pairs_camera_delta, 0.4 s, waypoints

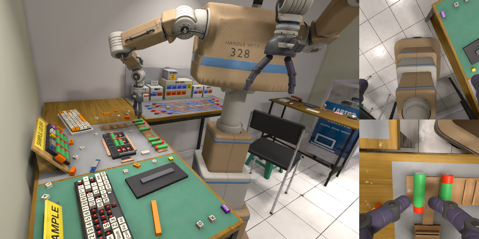R -252 -26 1124, -11 92 38, 51 38 -77, 21, tips 0 -19 146, 0 19 147. L 281 -99 585, -10 92 38, -99 -6 -14, 126, tips 0 75 146, 0 -74 147. Base. Camera 482, 11 -92 -38

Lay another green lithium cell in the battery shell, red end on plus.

R: position x=-3 y=+23 z=+10 rotation rx=+0.0 ry=+0.1 rz=+0.0 grip=-1 thumb thumb_x=+0 thumb_y=+0 thumb_z=+0 index index_x=+0 index_y=+0 index_z=+0 | L: position x=+0 y=+0 z=+0 rotation rx=-0.1 ry=+0.0 rz=+0.0 | base forward=+0 left=+0 turn_left=+0.0
